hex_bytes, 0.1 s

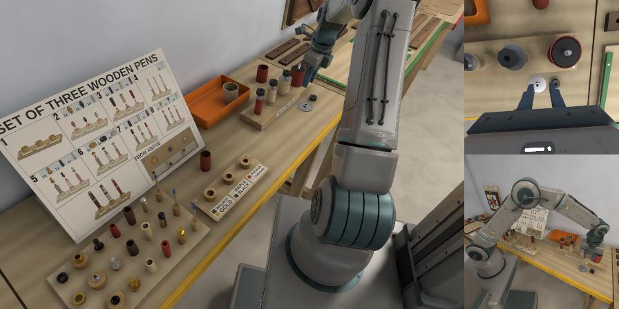R 289 543 862, -6 100 6, 64 -1 77, 30. Base. Camera 1495, 4 73 68, 100 -5 0

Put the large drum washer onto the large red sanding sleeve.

7C47DA8B47FB7BB800B95800800800
